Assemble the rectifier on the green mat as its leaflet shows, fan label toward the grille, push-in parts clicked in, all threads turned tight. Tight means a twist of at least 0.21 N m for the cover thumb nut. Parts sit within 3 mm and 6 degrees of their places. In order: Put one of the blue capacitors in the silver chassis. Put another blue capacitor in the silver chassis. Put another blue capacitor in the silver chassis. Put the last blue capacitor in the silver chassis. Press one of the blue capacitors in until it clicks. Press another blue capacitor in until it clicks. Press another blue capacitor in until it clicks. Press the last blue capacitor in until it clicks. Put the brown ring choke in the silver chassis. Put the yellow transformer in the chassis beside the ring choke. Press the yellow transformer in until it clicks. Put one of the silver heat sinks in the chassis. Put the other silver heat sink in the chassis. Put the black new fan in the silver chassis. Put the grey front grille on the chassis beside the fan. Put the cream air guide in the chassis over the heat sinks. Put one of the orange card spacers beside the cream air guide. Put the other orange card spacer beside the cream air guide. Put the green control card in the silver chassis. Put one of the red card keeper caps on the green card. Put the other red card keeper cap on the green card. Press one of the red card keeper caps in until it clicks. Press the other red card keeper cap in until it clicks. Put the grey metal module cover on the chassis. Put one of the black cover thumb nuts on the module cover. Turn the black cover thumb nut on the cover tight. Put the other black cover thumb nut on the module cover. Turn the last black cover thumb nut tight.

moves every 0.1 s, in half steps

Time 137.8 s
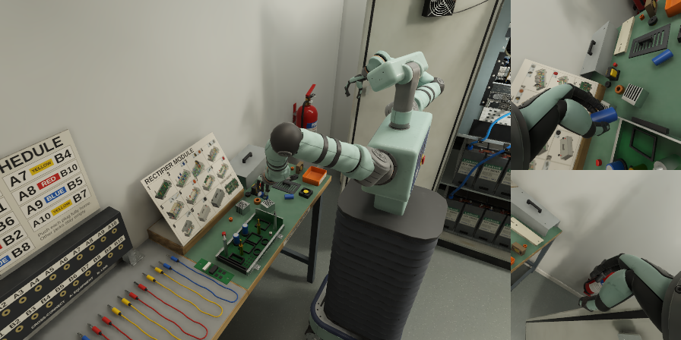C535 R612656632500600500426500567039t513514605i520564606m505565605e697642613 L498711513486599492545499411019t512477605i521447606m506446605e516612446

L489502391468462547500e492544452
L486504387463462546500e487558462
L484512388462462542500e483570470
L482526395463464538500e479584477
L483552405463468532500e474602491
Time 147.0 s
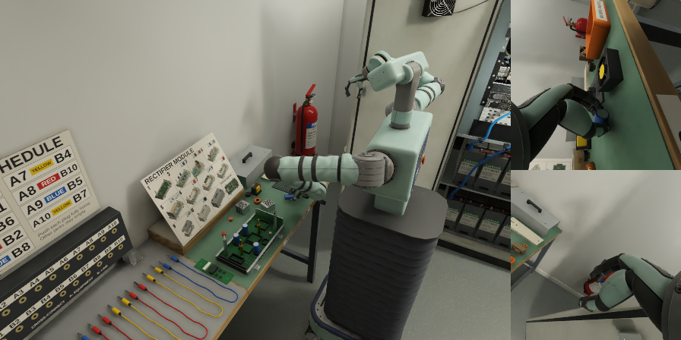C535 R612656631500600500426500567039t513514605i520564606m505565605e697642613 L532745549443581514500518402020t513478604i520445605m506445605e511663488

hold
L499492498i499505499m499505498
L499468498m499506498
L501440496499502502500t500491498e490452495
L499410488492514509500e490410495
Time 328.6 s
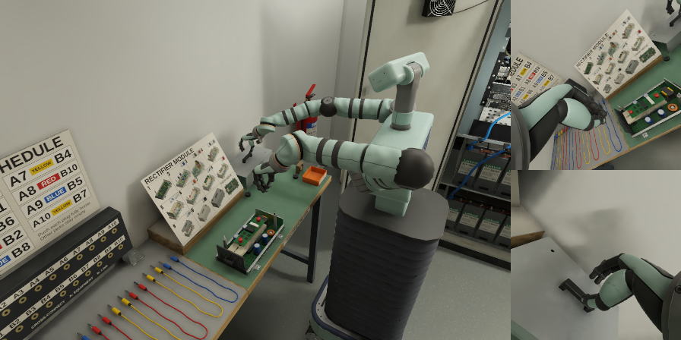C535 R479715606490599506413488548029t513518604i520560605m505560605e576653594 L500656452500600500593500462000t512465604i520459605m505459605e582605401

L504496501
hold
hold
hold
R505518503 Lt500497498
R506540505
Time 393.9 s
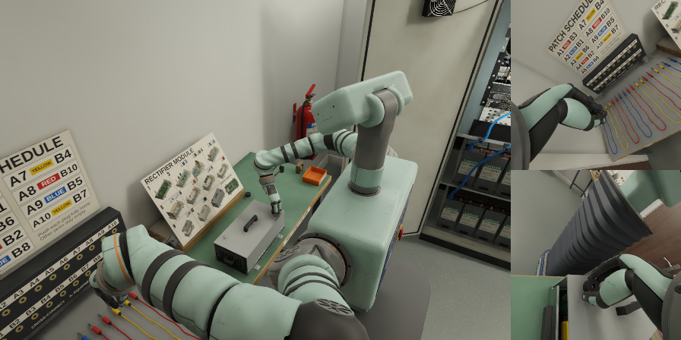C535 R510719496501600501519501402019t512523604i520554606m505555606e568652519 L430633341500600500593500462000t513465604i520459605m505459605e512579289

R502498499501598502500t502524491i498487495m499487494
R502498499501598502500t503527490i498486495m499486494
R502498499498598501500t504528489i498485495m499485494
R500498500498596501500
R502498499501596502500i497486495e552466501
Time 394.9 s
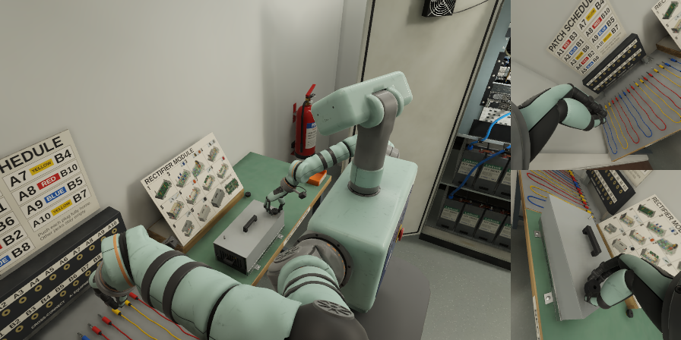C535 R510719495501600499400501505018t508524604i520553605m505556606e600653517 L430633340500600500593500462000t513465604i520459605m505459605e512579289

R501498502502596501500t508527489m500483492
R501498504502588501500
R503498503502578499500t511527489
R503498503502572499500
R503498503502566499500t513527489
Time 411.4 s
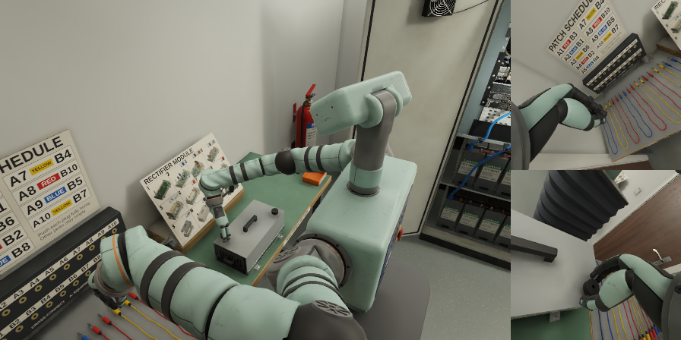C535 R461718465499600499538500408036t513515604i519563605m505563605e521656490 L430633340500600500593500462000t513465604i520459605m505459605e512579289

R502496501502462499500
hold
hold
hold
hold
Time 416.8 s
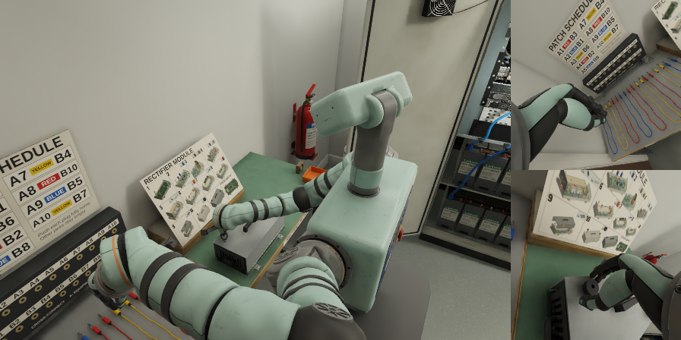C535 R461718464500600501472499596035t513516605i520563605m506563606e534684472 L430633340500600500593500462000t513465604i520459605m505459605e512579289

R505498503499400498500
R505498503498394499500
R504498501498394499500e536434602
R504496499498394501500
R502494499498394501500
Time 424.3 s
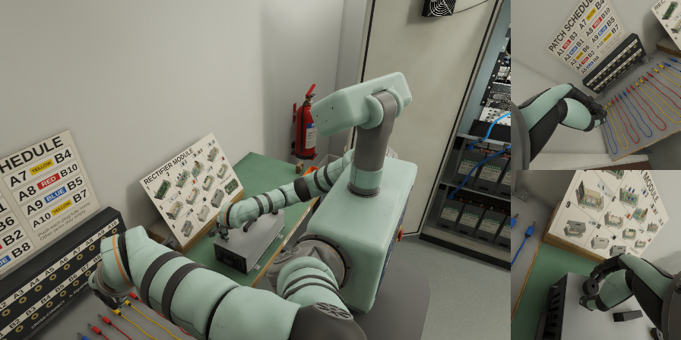C535 R461718464500600501451499587036t513515605i520563605m505564605e536679484 L430633340500600500593500462000t513464604i520458605m505459605e512579289

R504496501498396499500e534434603
R504496501498396499500
R502496501498396501500
R502496501498396501500
R504496501498398499500
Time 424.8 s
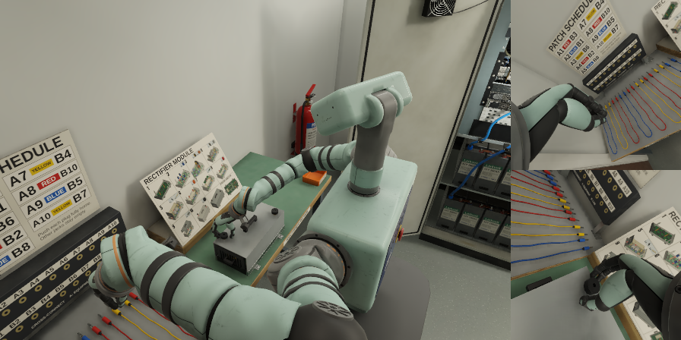C535 R462719464500600502400500507036t513515605i520563605m505564605e544663506 L430633340500600500593500462000t513464604i520458605m505459605e512579289

R502496501498400499500
R501496504498402499500
R499494504498406501500
R497492503498410501500
R498492501498406499500
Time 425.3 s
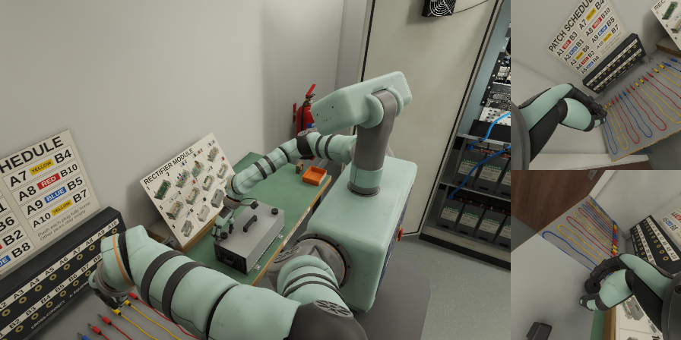C535 R462719465500600502433502426036t513515605i520563605m505564605e539651509 L430633340500600500593500462000t513464604i520458605m505459605e512579289

R502494499498400499500
R502496499498398501500
R499496498498398501500
R501496498500412500500
R502496499502432499500
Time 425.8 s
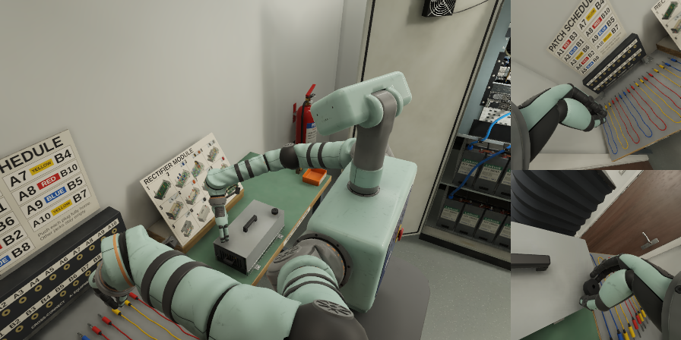C535 R462718465499600500518500402036t513515605i520563605m505564605e524655494 L430633340500600500593500462000t513464604i520458605m505459605e512579289

R502496499502460499500
hold
hold
hold
hold
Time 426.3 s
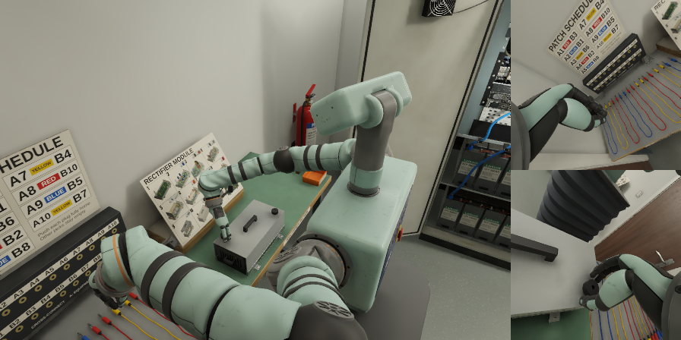C535 R462718464499600500535500406036t513515605i520563605m505564605e520654489 L430633340500600500593500462000t513464604i520458605m505459605e512579289

hold
Rt500505500i500496501m500495500
hold
Rt500505500i500495500m500495500
Rt500505500i500493500m500495500
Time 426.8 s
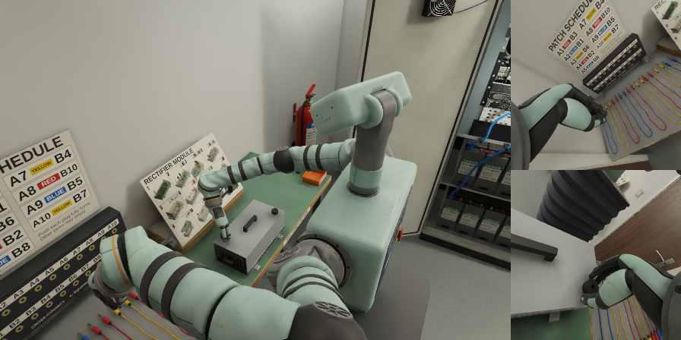C535 R461718464500600500535500406027t513520605i520560606m505559605e520654489 L430633340500600500593500462000t513464604i520458605m505459605e512579289

Ri500494500m500495500
Rt500499500i500494500m500495500
Rt500505499i499497499m500497499
Rt501516495i498493497m500493497
Rt503527491i498488496m499489495
Rt503529489i498486495m499488494
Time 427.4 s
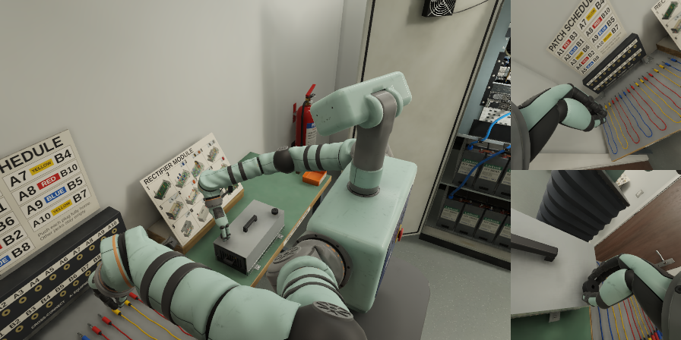C535 R461718464500600500535500406020t512523604i520555605m505555605e520654489 L430633340500600500593500462000t513464604i520458605m505459605e512579289

R504496501500512500500m499487494
R504496501500536500500i498485495
R504498501501564502500t504527489e550500556
R504498501501590502500t505527489
R504498501498602501500
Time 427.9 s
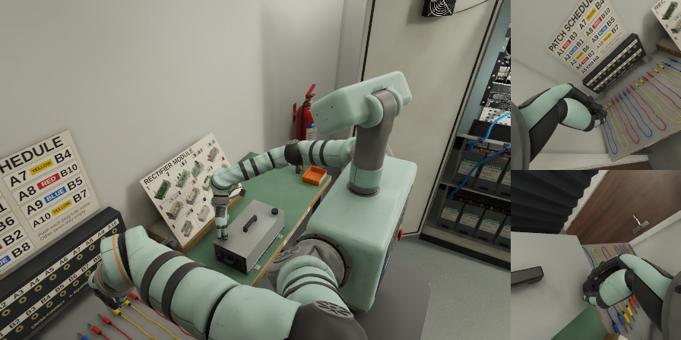C535 R462718464500600502480501402019t511523604i521554605m504555605e530654500 L430633340500600500593500462000t513464604i520458605m505459605e512579289

R505498503498606501500
R505498503501604502500
R504498501501596502500
R506500498498588501500e523500514
R508500498498592501500e536560496
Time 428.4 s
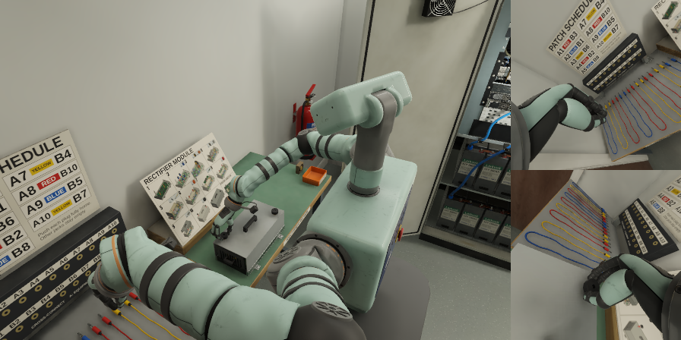C535 R462719464501600501410501456019t511524604i521555605m504556605e541650510 L430633340500600500593500462000t513464604i520458605m505459605e512579289

R506498498501602502500e529582479
R504498501501608502500
R504498501501610502500
R502498499502610501500t506525490i496483494m500486494
R502498499502610501500
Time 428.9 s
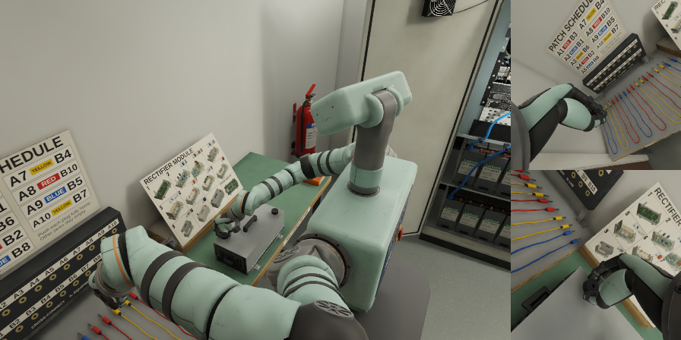C535 R462718464500600499415501553019t512524604i521555606m504555605e542669500 L430633340500600500593500462000t513464604i520458605m505459605e512579289

R502498501502608501500
R502498501502606499500
R504498499502592499500e465546396
R504498499504572499500
R504498499504542499500
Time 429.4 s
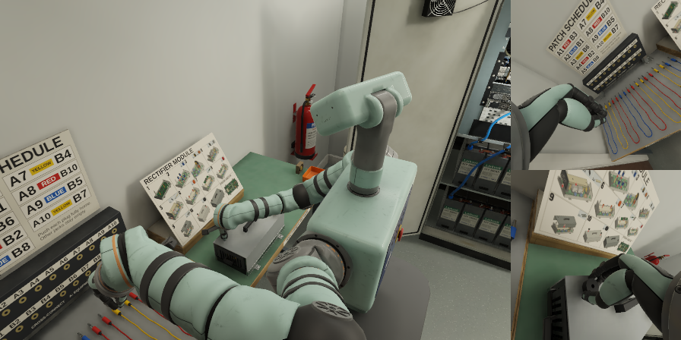C535 R461719464500600500482500598019t514524604i520555606m504554605e534683474 L430633340500600500593500462000t513464604i520458605m505459605e512579289

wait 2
Rt502522492i498486495m500490496
Rt501509498i499495499m500496499
Rt500499500i500501500m500501500
Rt500499500i500501500m500501500
Rt500498500i500501500m500501500
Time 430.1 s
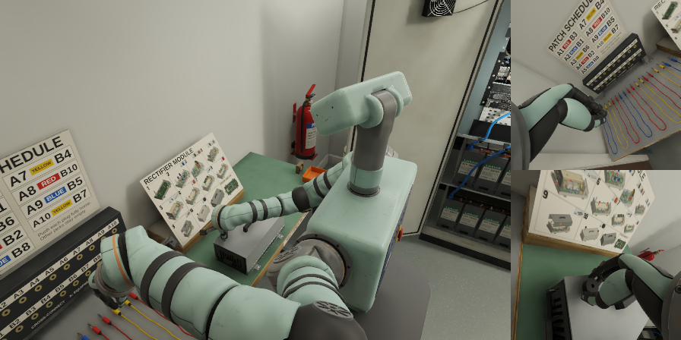C535 R462719464500600501484499599023t514522604i521558606m504556605e533684471 L430633340500600500593500462000t513464604i520458605m505459605e512579289

Rt500498500i500502500m500502500
Rt500495500i499504500m500505500
Rt499494500i499506499m500508500
Ri500504499m501505500
Rm501502500
R502496501498498501500
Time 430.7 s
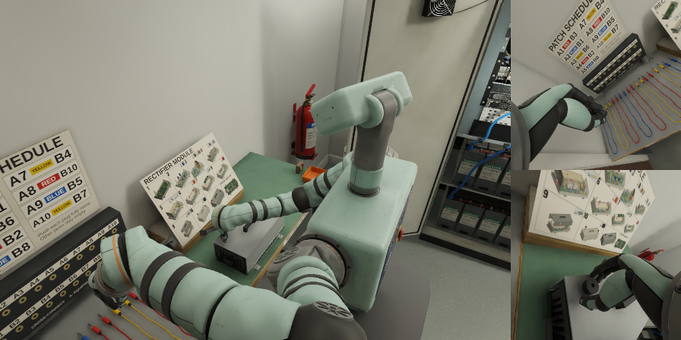C535 R462719464500600501484499599036t513516604i520564605m505564605e533684471 L430633340500600500593500462000t513464604i520458605m505459605e512579289

R502496501498478501500
R502496501500452500500
R505498503500428500500
R505498503500408500500i500499500e527444607
R505498503499400498500
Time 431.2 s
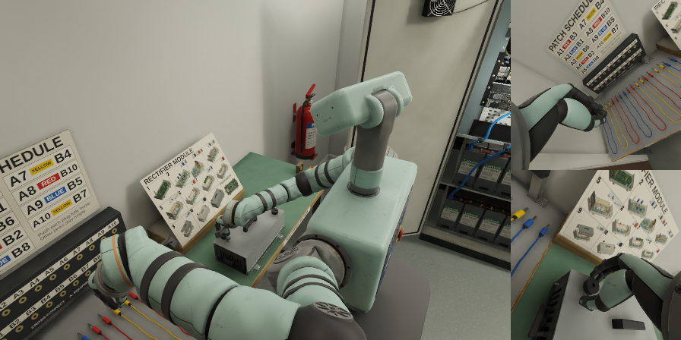C535 R462719464500600501437499578036t513515604i520564605m505563605e538676489 L430633340500600500593500462000t513464604i520458605m505459605e512579289

R502496501498400499500
R502496501498398499500
R502496501498398501500e527436563
R504496501498398501500
R504496501498398499500
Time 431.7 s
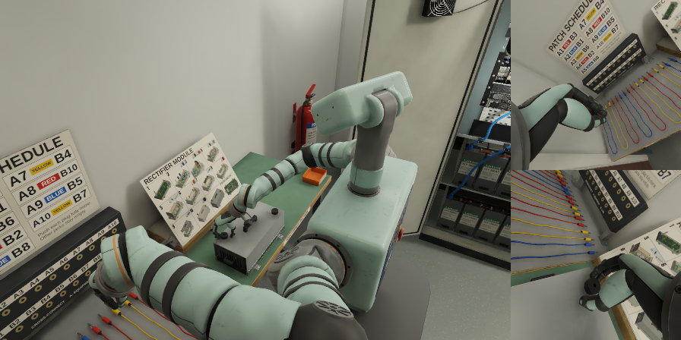C535 R462719464501600502400501493036t513515604i520563605m505563605e544660508 L430633340500600500593500462000t513464604i520458605m505459605e512579289

R502496501498402499500
R500494506498408501500
R498494507498406501500
R497494503498402501500
R499494498496412501500
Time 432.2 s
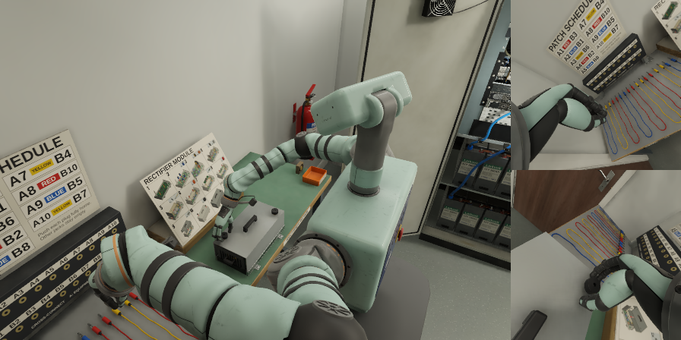C535 R462719465500600502445502417036t513515604i520563605m505563605e538652508 L430633340500600500593500462000t513464604i520458605m505459605e512579289

R501494498498428501500
R503496497500454500500
R504496499500482500500
hold
hold
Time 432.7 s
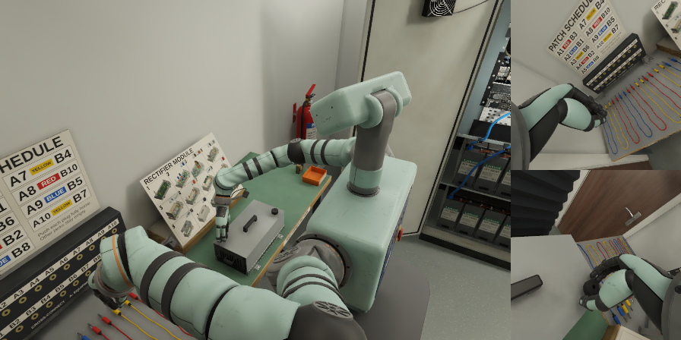C535 R462718464500600500478500402036t513515604i520563605m505563605e532654503 L430633340500600500593500462000t513464604i520458605m505459605e512579289

hold
hold
Rt500504500i500497500m500496500
Rt500505500i500496500m500495500
Ri500496500m500495500
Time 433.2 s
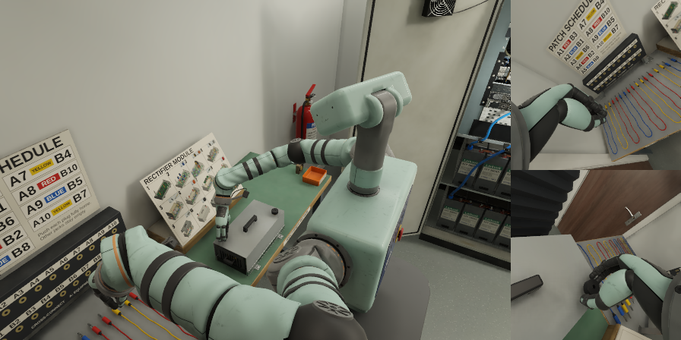C535 R462718464500600501478501403029t513519604i520560605m505560605e532654503 L430633340500600500593500462000t513464604i520458605m505459605e512579289

Rt500504500i500496500m500495500
Rt499504500i500496500m500495500
Rt499504500i500496500m500499500
Rt500504500i500496500
Rt500499500i500496500m500500499
Rt500507498i499498499m500494498
Rt501518494i498493497m500489496
Rt502524491i498489496m499487495
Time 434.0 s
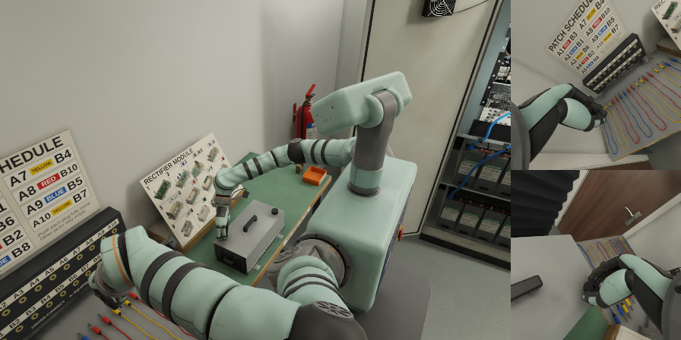C535 R462719464500600501477501403019t513524604i520554605m506556605e532654503 L430633340500600500593500462000t513464604i520458605m505459605e512579289

Rm499487495
R502496499500508500500t502523492
R502496499500534500500i498489497
R502498501501560502500t502524491m500487495
R503498503502580501500t502525489i498489496m500486494
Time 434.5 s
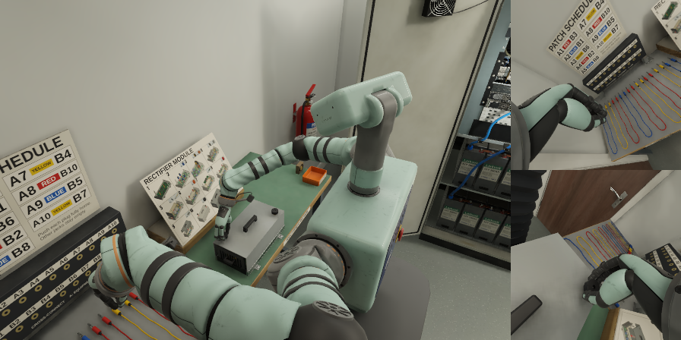C535 R462719464500600502448501415018t513525604i520554605m505556605e537653506 L430633340500600500593500462000t513464604i520458605m505459605e512579289

R503498503500590500500t502525489i498488495
R502500501498590501500t502525490e522484519
R504498499498588501500i498487496e534540503
R504498501500592500500e533574486
R503498503501602502500
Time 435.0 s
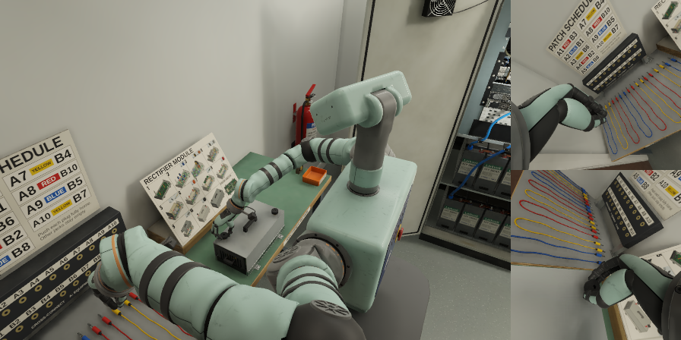C535 R462719464502600500401502485018t512525604i520554605m505557605e544657509 L430633340500600500593500462000t513464604i520458605m505459605e512579289

R503498503501610504500
R503498503502612501500
R503498503502612499500
R503498503502612499500
R505498503502610501500e460560397
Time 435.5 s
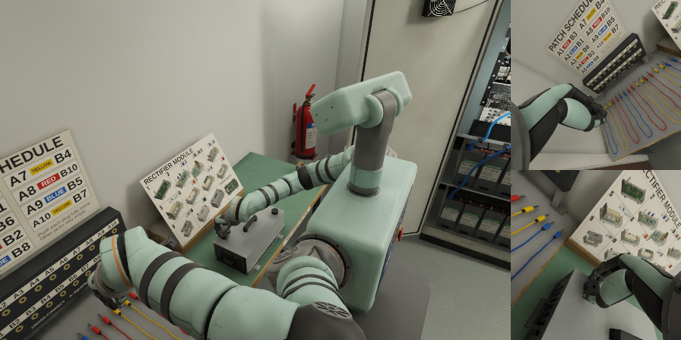C535 R461719464500600499438501578018t514525604i520554605m506557605e539675492 L430633340500600500593500462000t513464604i520458605m505459605e512579289

R505498503502610501500
R505498503502602499500
R507498502501584498500e468524391
R509498502501558498500e475504428
R508498500502528499500e488500466
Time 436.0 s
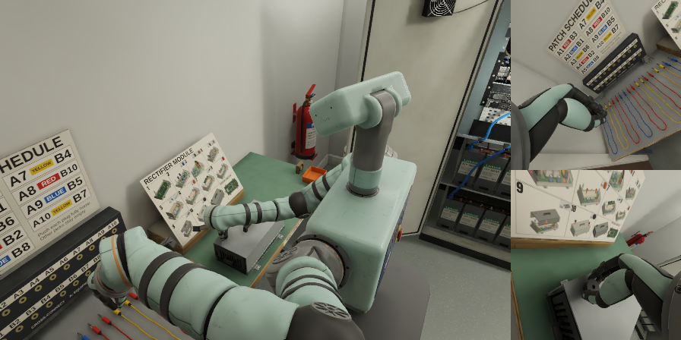C535 R461719464500600499508501600018t514524604i520554605m506556605e531684464 L430633340500600500593500462000t513464604i520458605m505459605e512579290

Rt500525489
hold
hold
Rt499515496i499493498m499492498
Rt500501500i500499500m500499500
Rt500499500i500501500m500501500
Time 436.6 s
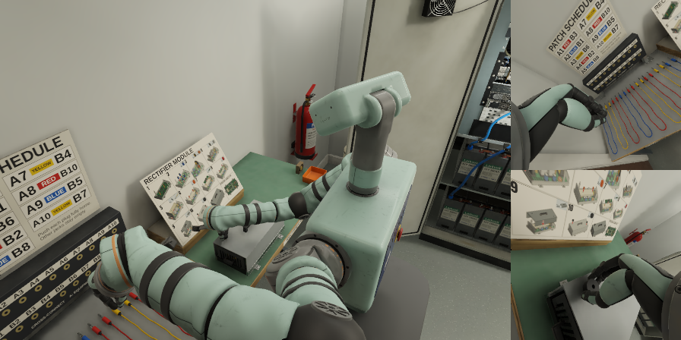C535 R461719464499600500509500600021t515523604i520555605m505557606e530684463 L430633340500600500593500462000t513464604i520458605m505459605e512579289

Rt500499500i500501500m500501500
Rt499499500i499502500m500502500
Rt499498500i499502500m500502500
Rt499493500i499507500m500506500
Rt498492500i500507500m500504500
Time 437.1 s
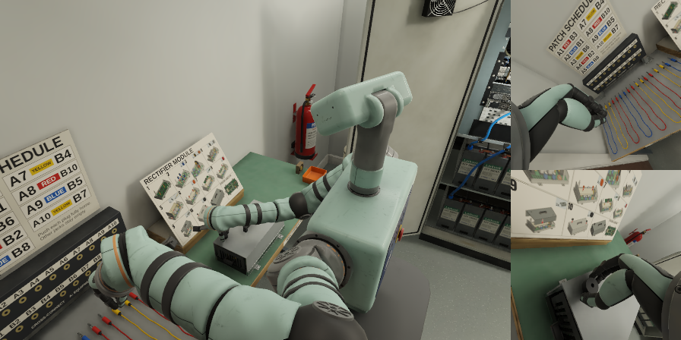C535 R462719464500600500509500600028t514520604i520560606m505560606e530684463 L430633340500600500593500462000t513464604i520458605m505459605e512579289

Rt499495500i500505500
Rt499499500i500501500
R502496501500488500500i500499500
R502496501500462500500e515500544
R502498501500434500500
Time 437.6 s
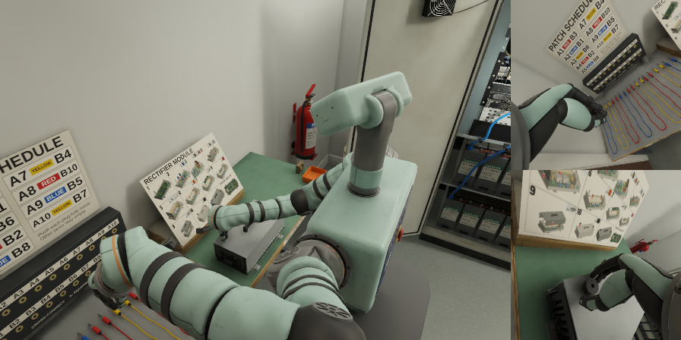C535 R461719464500600500489500599035t513515605i520563606m505563606e532684468 L430633340500600500593500462000t513464604i520458605m505459605e512579289

R504498501500410500500
R505498503499396498500
R505498503499390498500
R504498501498390499500e537432600
R504496501498390499500
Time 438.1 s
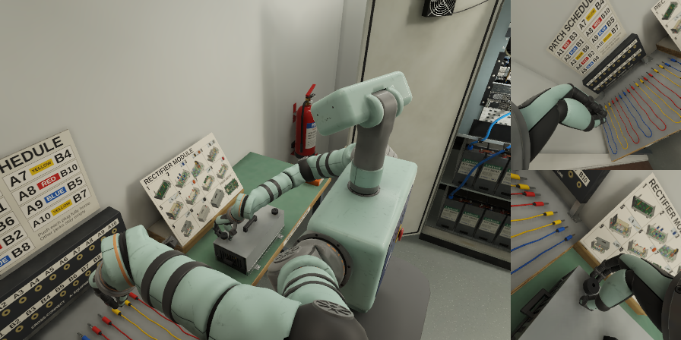C535 R462719464501600501411500545035t513515605i520563606m505563606e540671498 L430633340500600500593500462000t513464604i520458605m505459605e512579289

R504496501498390499500
R504498499498390499500
R502496501498394501500e499424540
R501494504498402501500
R500494506498408499500e473446508
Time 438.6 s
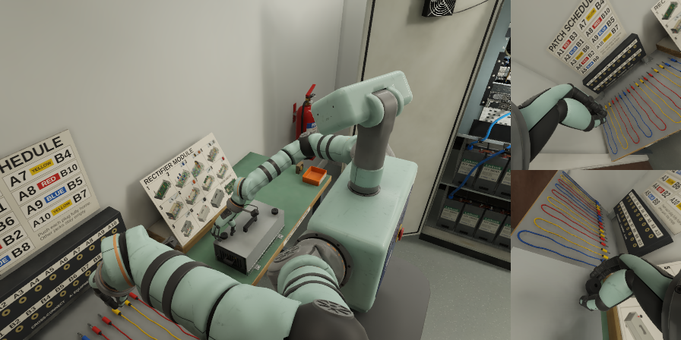C535 R463719464501600502413502450035t513515605i520563606m505563606e542652510 L430633340500600500593500462000t513464604i520458605m505459605e512579289

R497494505498408499500e480500489
R498492501498406501500
R501494498496400501500
R502496499498394501500
R502496499498392501500
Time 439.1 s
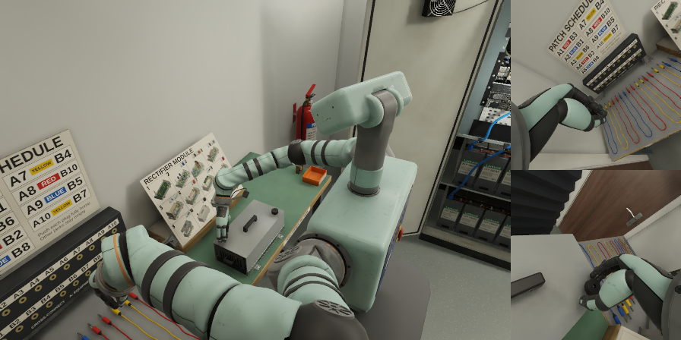C535 R462719465499600501479501402035t513515605i520563606m505563606e533655502 L430633340500600500593500462000t513464604i520458605m505459605e512579289

R499496498500392500500
R499496498502404499500
R501496498502422499500
R504496499502452499500
R504496501504482499500
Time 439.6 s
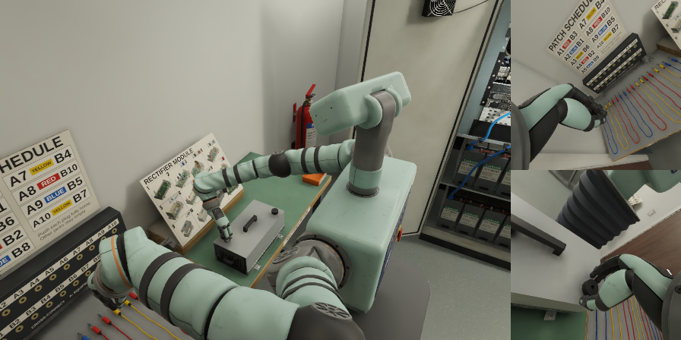C535 R462719464499600499555500416035t513515605i520563606m505563606e516654483 L430633340500600500593500462000t513464604i520458605m505459605e512579289

hold
hold
R502498501500500500500
hold
Rt500504500i500495500m500495500
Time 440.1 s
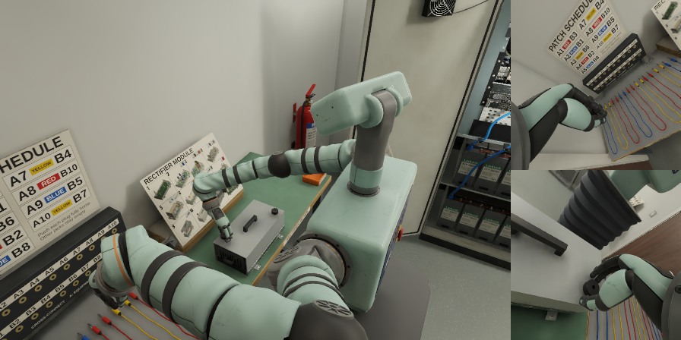C535 R462719465500600500555500417035t513515605i520563606m505563606e515654482 L430633340500600500593500462000t513464604i520458605m505459605e512579289

Rt500505500i500494500m500494500
Rt500505500i500494500m500494500
Rt500505500i500494500m500494500
Rt500504500i500494500m500494500
Rt500499500i500493500m500499500
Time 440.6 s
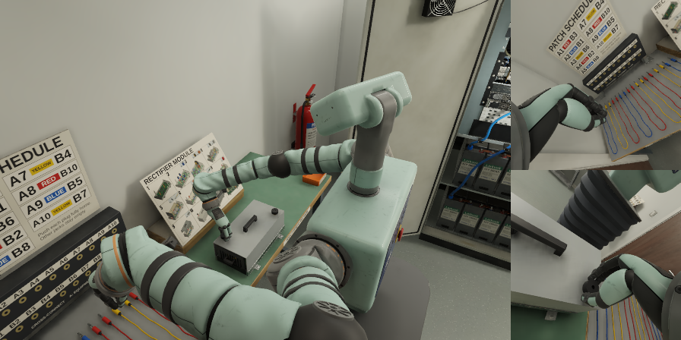C535 R462719464500600500555500417022t513520605i520554606m505555607e515654482 L430633340500600500593500462000t513464604i520458605m505459605e512579289

Rt500507499i500496499m500495498
Rt501518495i499492497m499490496
Rt502526491i498489495m499487494
Rt502520493i498491496m500489495
R502496501500508500500m500489495
R502496501501532502500
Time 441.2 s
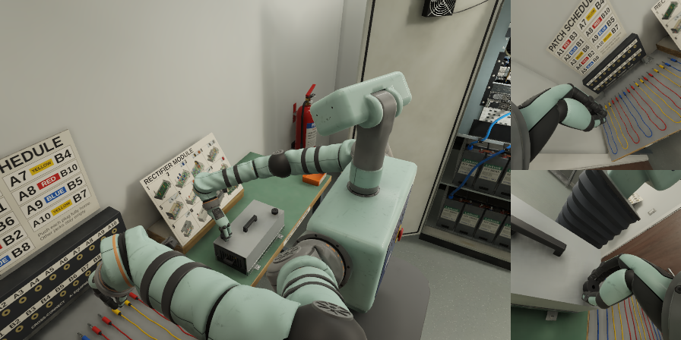C535 R462719464500600500551500414019t513523604i520554605m506555606e515654482 L430633340500600500593500462000t513464604i520458605m505459605e512579289

R502496501501558502500t502519494
R504496501500584500500t502522492i498488496m499487494e562506578
R505498503498600501500t502525491i498487496m499486494
R505498503499606502500t502526489m499485493
R503496503501606502500i498487495
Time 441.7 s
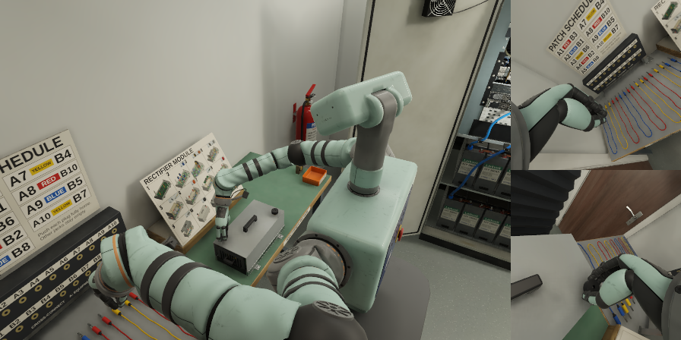C535 R462719464500600502469502405018t513524604i520554605m504555606e533656502 L430633340500600500593500462000t513464604i520458605m505459605e512579289

R503498503500608500500t502525490i498486495e552472551
R505498503498606501500
R506498500497596503500e532488524
R506498500499590502500e533534505
R507498502498594501500
